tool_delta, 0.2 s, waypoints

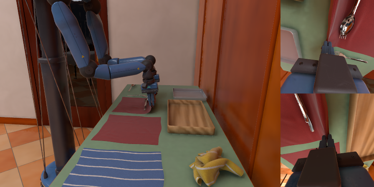R 66 409 1146, 14 99 -1, 98 -14 -13, 8. L 96 409 1384, 14 99 -2, -98 14 13, 2. Base. Camera 468, 0 29 96, 100 1 0

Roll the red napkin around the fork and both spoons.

R500491496494500500501 L500509495506500500501 B500500500
